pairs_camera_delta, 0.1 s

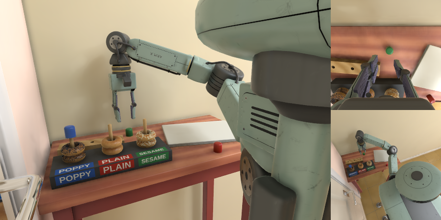R -143 17 762, 3 96 26, 92 -13 36, 42. Base. Camera 307, -4 -96 -27

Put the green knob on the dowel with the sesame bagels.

position x=+5 y=+13 z=+23 rotation rx=+0.3 ry=+0.0 rz=+0.0
